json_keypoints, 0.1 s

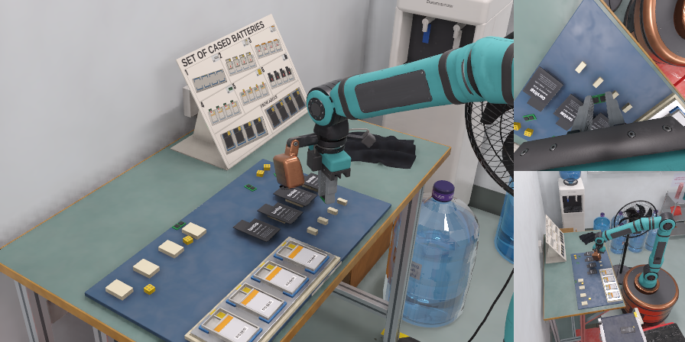R 553 -169 66, -1 -1 -100, -82 57 0, 22. Camera 34 904 863, 47 -71 -53, -84 -55 0
{"arm": {"points": [553.8, -168.0, 186.3, 570.3, -180.9, 66.3, 535.6, -156.6, 66.4]}}

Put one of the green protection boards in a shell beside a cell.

{"arm": {"points": [549.4, -99.9, 185.6, 560.3, -115.6, 65.6, 538.5, -83.9, 65.6]}}
